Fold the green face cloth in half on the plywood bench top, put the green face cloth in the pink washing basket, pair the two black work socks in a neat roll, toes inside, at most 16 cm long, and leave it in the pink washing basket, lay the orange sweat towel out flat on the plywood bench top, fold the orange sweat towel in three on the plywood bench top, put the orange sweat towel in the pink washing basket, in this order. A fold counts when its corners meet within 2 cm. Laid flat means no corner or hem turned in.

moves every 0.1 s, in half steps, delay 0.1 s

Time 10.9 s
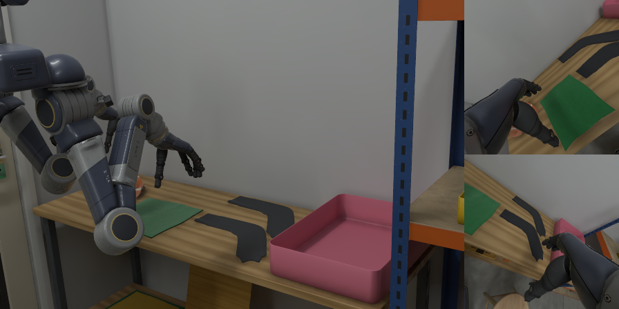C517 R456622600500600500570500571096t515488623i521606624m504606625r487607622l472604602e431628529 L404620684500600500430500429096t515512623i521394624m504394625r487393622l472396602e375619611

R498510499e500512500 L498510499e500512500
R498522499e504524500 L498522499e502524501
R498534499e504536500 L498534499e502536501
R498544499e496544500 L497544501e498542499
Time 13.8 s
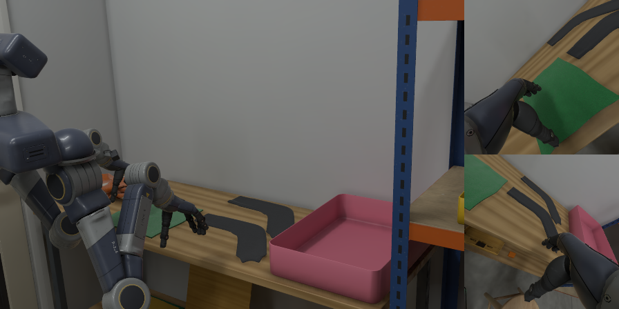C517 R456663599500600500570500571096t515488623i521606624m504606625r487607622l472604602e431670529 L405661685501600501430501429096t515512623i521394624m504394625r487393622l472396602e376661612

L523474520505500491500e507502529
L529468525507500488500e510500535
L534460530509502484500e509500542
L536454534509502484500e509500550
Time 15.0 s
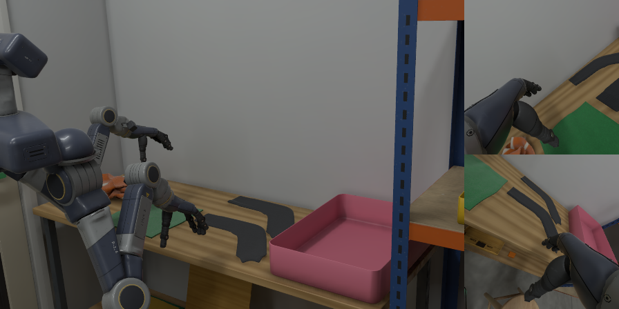C517 R456663599500600500570500571096t515488623i521606624m504606625r487607622l472604602e431670529 L429635707525595517431530435096t515512623i521394624m504394625r487393622l472396602e377660647

L512500541504500502500e458500575
L504512539500498504500e451496571
L496526541496498507500e446496569
L488538543492496510500e443496562
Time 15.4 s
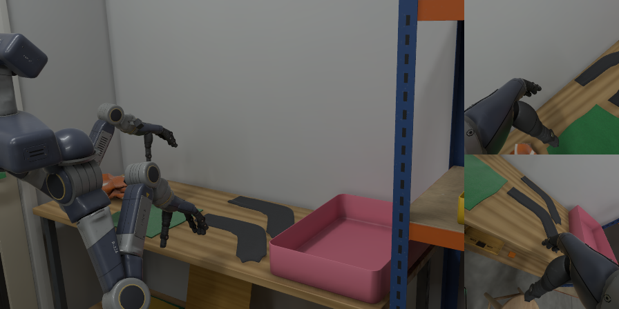C517 R456663599500600500570500571096t515488623i521606624m504606625r487607622l472604602e431670529 L431636716522596518430529435096t515512623i521394624m504394625r487393622l472396602e368659663

L480548541491494511500e441494554
L473552540490492510500e440494547
L467556539489492512500e441496541
L463558534489490512500e445494534
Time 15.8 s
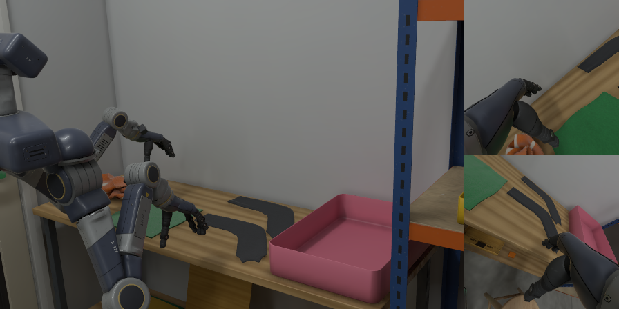C517 R456663600500600500570500571096t515488623i521606624m504606625r487607622l472604602e431670529 L426647725513598512431518429096t515512623i521394624m504394625r487393622l472396602e355658676

L460556531489490512500e449494527
L460550526488490509500e454494521
L462544523489490508500e461496517
L468536517492492507500e468496512
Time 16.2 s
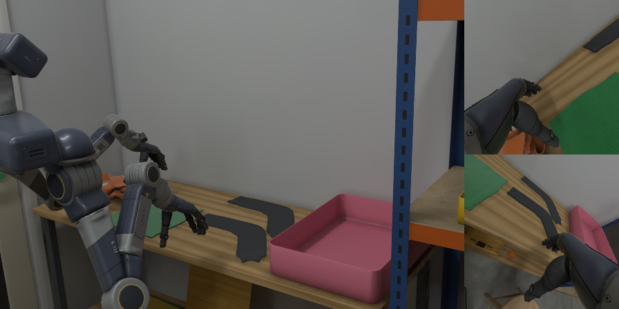C517 R456663600500600500570500571096t515488623i521606624m504606625r487607622l472604602e431670529 L418659731504600504436505423096t515512623i521394624m504394625r487393622l472396602e344657682

L475528512494494506500e477496508
L483516506496496503500e485498506
L492506502
hold
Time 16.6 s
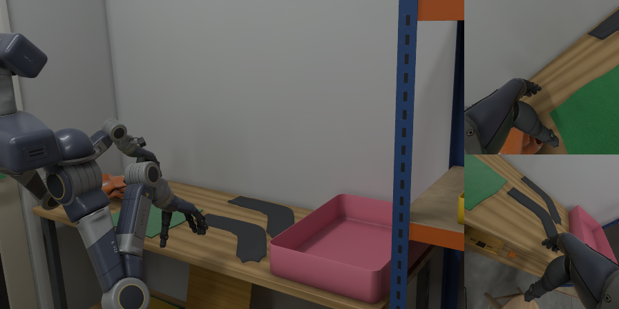C517 R456663600500600500570500571096t515488623i521606624m504606625r487607622l472604602e431670529 L413665734500600500439500421096t515512623i521394624m504394625r487393622l472396602e338656684

hold
L499500497
hold
R498500508t500508501i500492501m500492500r500492500l500494503 Lt500492501i500508501m500508500r500508500l500506503
R498500524500498500500t500512501i500488501m500488500r500488500l500491505 Lt500489501i500512501m500512500r500512500l500509505
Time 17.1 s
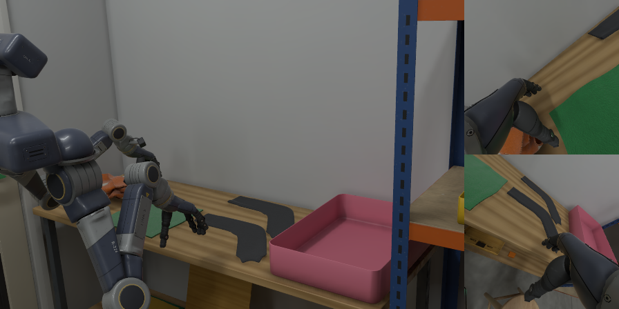C517 R456663600500600500570500571096t515488623i521606624m504606625r487607622l472604602e431670529 L413665734500600500439500421096t515512623i521394624m504394625r487393622l472396602e338657684

R500502546t500512501i500487501m500488500r500488500 L498502499t500488501i500513501m500512500r500512500
R500504566500496500500t500512500i500489500m500488500r500488500l501494503 L498504499499500502500t500488500i500511500m500512500r500512500l501506503
R499506584500494500500t500504500i500498500m500499500r500494500l501495502 L498504499t500496500i500502500m500501500r500506500l501505502
R499506598501494498500t500517500i500492500m500496500r500494500l501493502 L498504499t500483500i500508500m500504500r500506500l501507502
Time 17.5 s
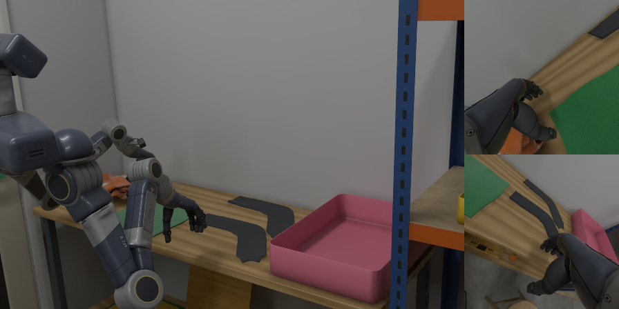C517 R456664609499600500569501573075t515501624i521591626m504593625r488593622l472595607e440668535 L413666734500600500439500421076t515499624i521409626m504407625r488407622l472405607e338657684

R498506604501494498500t500504500i500497500m500495500r500497500l500496501e559472571 L498506499t500498500i500499500m500501500r500504500l500504502
R498506606503494499500t500513500i500493500m500495500l500497501e551470574 L498504499t500485500i500508500m500506500r500503500l500503501
R499508605503494499500t500496500i500500499e538470576 L498504499t500504500i500501500m500503500
R499508605502492501500i500501500m500499500e531470576 L497504496t500495500i500503500
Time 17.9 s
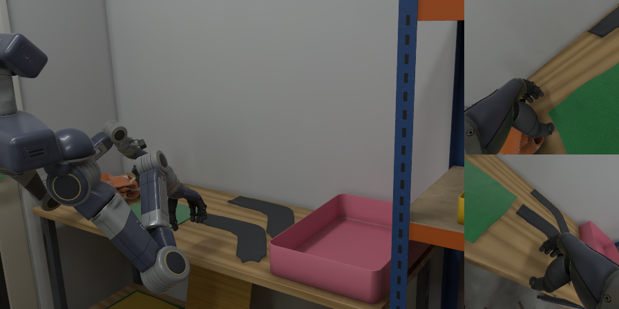C517 R456666632500600499565501576059t515512625i521585626m504587625r488587622l473589609e453661551 L413667734500600500439499421062t515489625i521413626m504411625r488413622l473411609e338657683

R499506605502492501500i500502500 L497506496t500507500i500498500m500501500
R499506605503494499500 L498506499
R499506605501494498500 L498504499m500501500
R499506605501494498500 L499504497
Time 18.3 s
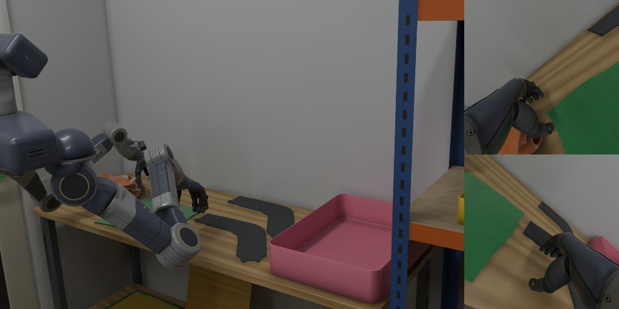C517 R456668655499600499561501579063t515508625i521586625m504586625r488587622l473588609e458655568 L413668734500600500439500421061t515490625i521415626m504413625r488413622l473411609e338658683

R499506605503494499500 L499506497
R502508604503494499500e494462572 L499506497
R503508602503492499500e490458572 L497504496
R501506601503492499500e482458574 L499504497
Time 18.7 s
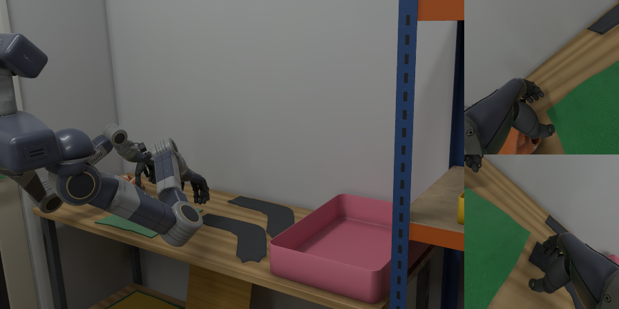C517 R456669679500600499557501582063t515508625i521586625m504586625r488587622l473588609e458647586 L413670734500600500439499421063t515492625i521414626m504414625r488413622l473411609e337659682

R501506590503494499500 L499504497
R503504570
R504502550503498499500 L499500497
R503502536 L499500497
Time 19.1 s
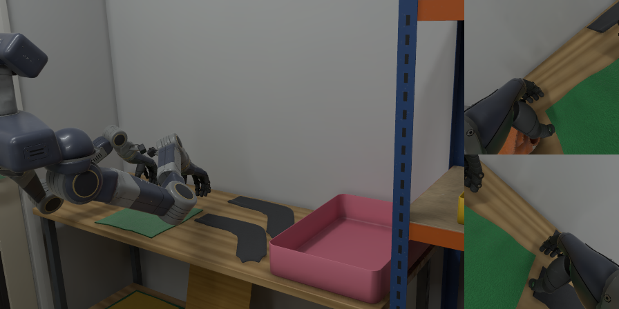C517 R456671699500600499554501584063t515508625i521586625m504586625r488587622l473588609e453638600 L412671734500600500439499421063t515492625i521414626m504414625r488413622l473411609e337659681

R502502522503498499500
hold
R503498499500500500500
hold
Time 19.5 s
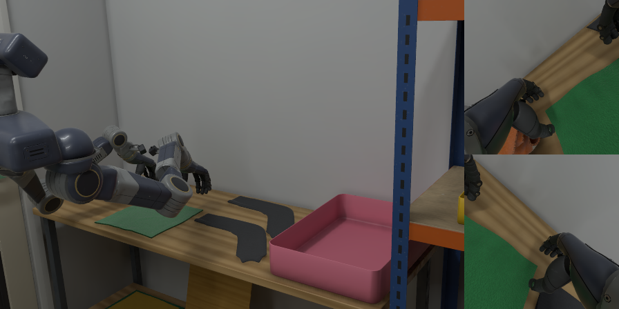C517 R456671705500600500552500585063t515508625i521586625m504586625r488587622l473588609e451636605 L412671734500600500439500421063t515492625i521414626m504414625r488413622l473411609e337659681

hold
hold
R500500496
R501498494 L500498496
R501498494
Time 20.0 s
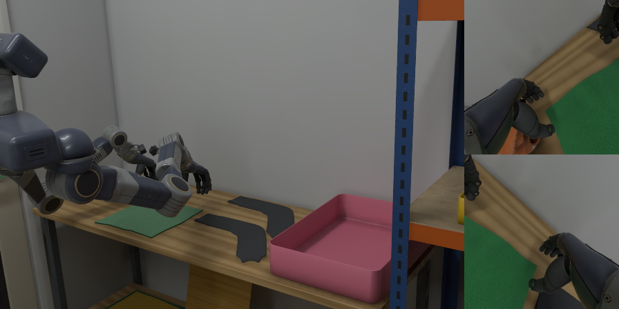C517 R457671704500600500553500585063t515508625i521586625m504586625r488587622l473588609e451636605 L412671733500600500439499421063t515492625i521414626m504414625r488413622l473411609e337659681

hold
hold
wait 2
Re484518505 L499496497
Re470532509
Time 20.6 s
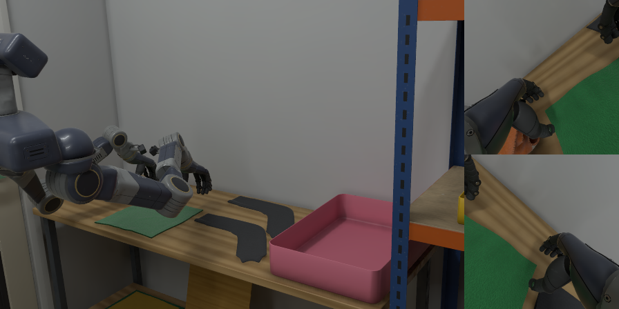C517 R457671704500600500553500585063t515508625i521586625m504586625r488587622l473588609e451636604 L413671733500600500439499421063t515492625i521414626m504414625r488413622l473411609e337659681

Re466532508
Re466528508
Re465524510
Re465522510
